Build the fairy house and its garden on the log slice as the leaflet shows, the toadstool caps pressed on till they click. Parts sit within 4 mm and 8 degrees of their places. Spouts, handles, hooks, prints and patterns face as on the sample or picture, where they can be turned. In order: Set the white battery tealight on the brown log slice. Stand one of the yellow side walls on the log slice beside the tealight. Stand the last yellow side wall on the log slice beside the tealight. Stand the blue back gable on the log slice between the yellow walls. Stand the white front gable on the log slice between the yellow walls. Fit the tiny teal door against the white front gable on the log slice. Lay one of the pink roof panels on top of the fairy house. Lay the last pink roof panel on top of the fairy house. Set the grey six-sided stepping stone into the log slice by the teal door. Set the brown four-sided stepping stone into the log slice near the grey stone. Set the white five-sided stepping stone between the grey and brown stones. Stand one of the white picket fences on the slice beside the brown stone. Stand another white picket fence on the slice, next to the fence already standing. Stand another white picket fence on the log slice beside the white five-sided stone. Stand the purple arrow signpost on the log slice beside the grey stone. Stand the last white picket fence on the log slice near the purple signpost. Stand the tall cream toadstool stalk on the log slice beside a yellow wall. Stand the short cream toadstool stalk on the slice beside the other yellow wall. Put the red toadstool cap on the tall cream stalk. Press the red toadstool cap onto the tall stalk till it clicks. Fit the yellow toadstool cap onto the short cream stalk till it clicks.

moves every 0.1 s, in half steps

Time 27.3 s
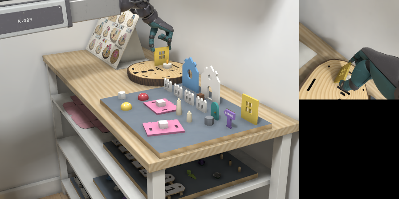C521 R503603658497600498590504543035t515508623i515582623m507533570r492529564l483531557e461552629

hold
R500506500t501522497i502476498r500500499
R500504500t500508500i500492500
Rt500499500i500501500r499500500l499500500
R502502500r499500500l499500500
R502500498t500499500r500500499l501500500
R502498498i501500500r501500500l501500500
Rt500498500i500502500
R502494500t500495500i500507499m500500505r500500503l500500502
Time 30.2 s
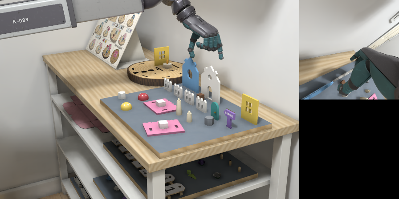C521 R538589572503600503587499451055t515497622i515597620m507536587r492531578l482532570e487542575

R539500403502534498500
R539502405502534498500
R539504405502534500500
R539506405502534500500
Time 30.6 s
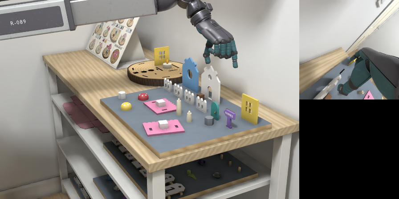C521 R547590548505600504569499428055t515497622i515597620m507536587r492531578l482532570e498542562

R539508403502534498500
R539510405502532498500
R540514409502528500500
R537520414500522500500
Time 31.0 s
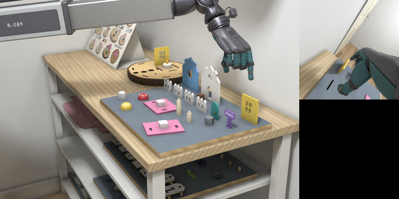C521 R555592530506600504552500415055t515497622i515597620m507536587r492531578l482532570e511543548

R530532433500514500500
R520540457
R510534480500502498500
R504522497
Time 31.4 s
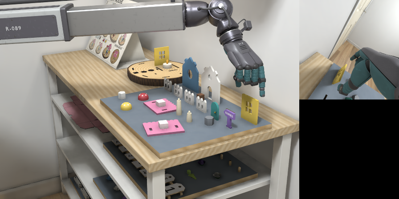C521 R561600516507600505544501410055t515497622i515597620m507536587r492531578l482532570e517550539

R500510502
R500504502
hold
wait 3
R500500502
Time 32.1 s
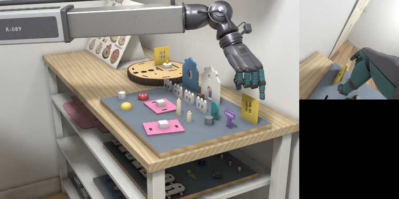C521 R561601516507600504544501410055t515497622i515597620m507536587r492531578l482532570e517551539

R499500504
hold
hold
hold
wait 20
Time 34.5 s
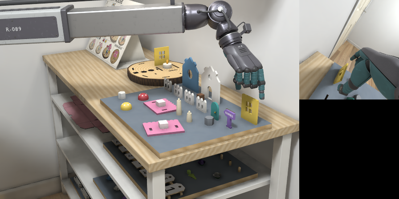C521 R561601517507600504544501410055t515497622i515597620m507536587r492531578l482532570e516551540

R502510502i500505499
R502520502t500504500i500502500
R502520502498500500500t500507500i500497501
R502516502t500510500i500492502
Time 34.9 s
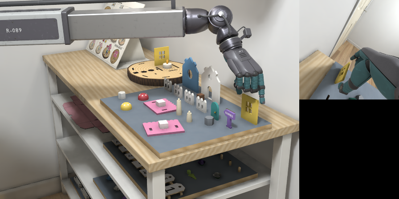C521 R561605517507600504544500410050t515502622i515598620m507536587r492531578l482532570e517554540

R502512502t500511500i500490502
R500508500t500510500i500490502
R500504500t500507500i500492501
Rt500501500i500491501
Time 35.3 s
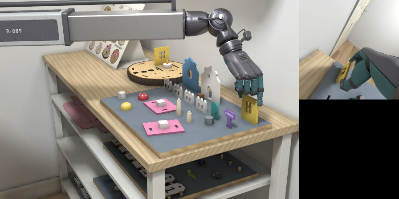C521 R561606517507600504544500410037t515510622i515588622m507536587r492531578l482532570e517556540

Rt500505500i501482501m500499498r500499498l501500499
Rt501518498i502472499m500498496r500499496l502500497
Rt502529495i503467496m500498496l502499496
Rt502531494i503470496m500498496r500499496l502499496
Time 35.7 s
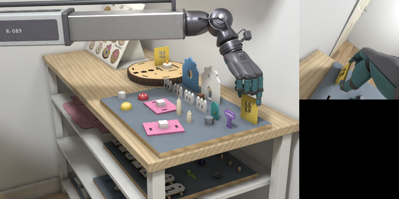C521 R561606517507600503544500410036t515507622i515582623m507534583r492531575l483531567e517556540

Rm500498496r500499496l502499496
Rt502529495m500499496r500499496l501499496
Rm500499496r500499496l501499496
Rm500499496r500499496l501500497
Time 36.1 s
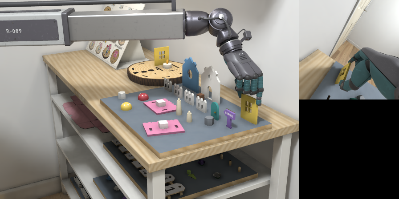C521 R561606517507600504544500410035t515508622i516582623m507533578r492529570l484530561e517556540

R500498502m500499496r500499496l501500498
R500484502m500499496r500499496l500500498
R500470508500498500500i502471496m500499496r500499496
R497466539500494500500
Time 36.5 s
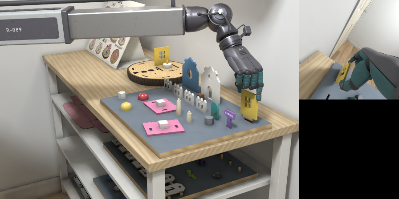C521 R561603518507600504544500410035t515507623i516582623m507532573r492528567l483530559e517553541

R493468571500488502500m500500497r499500497l500501499
R488476588498478502500
R487482594498470500500
R487484594500466500500t502528495m500501499r500501498l501501500
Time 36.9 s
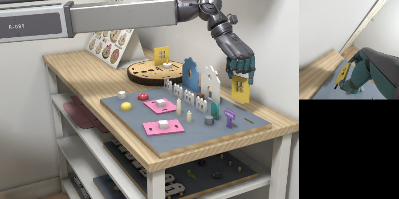C521 R558597538506600504561500420035t515507623i515582623m507532571r492528565l483530557e512548554

R485488592500464502500
R481490593500462502500
R480490589500464502500
R478492590500464500500
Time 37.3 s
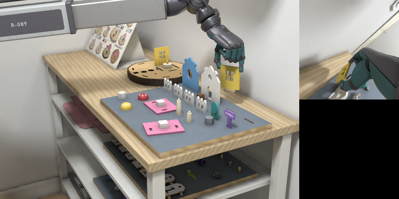C521 R554595558503600505580500440035t515507623i515582623m507532570r492529564l483531557e504546566

R474492590500464500500
R472492589500464502500
R470494587500464502500
R467494586502464500500
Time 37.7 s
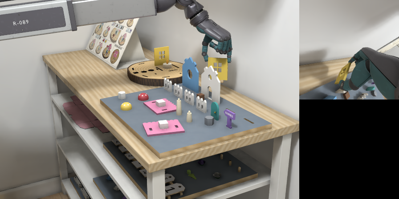C521 R548593576501600504592500462035t515507623i515582623m507533570r492529564l483531557e496544577

R465494586502464502500
R465496584500464502500
R463498582502464502500
R459498583502464502500
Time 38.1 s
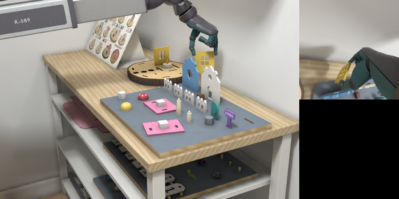C521 R539592597499600505600501492035t515507623i515582623m507533570r492529564l483531557e488544586

R456498581502464502500
R456498580502464502500
R454498578502464502500
R452500580504462501500
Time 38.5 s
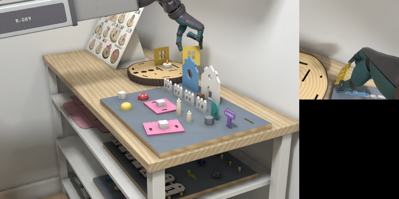C521 R528592615497600505598502520035t515507623i515582623m507533570r492529564l483531557e480543594

R452504578504464501500
R448506579502468502500
R447510577502472502500
R457520563502482502500
